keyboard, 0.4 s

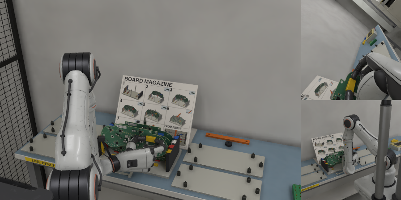R -4 783 1185, 37 2 93, 93 1 -37, 20, tips 23 37 154, 24 94 156, 9 64 89, -15 61 79, -31 59 72. Base. Camera 920, -1 45 89, 100 1 0

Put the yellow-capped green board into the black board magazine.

> f35 w1 x15
